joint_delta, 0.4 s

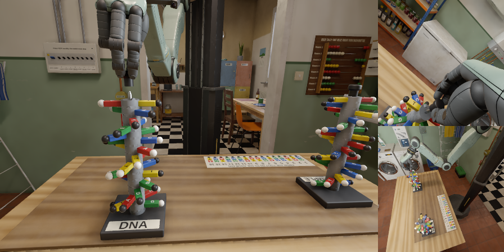R joints -39 30 107 3 -96 -13, 558 414 351, 12 -3 -99, 62 78 5, 17, tips 19 39 148, 30 75 149, 8 75 150, -13 52 67. Torso joints 831. Base. Camera 743 772 342, -68 -69 -26, -72 70 1

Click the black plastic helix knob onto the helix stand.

R500492495499513499485t500507498i500498500m500496499r500499500 B500500500
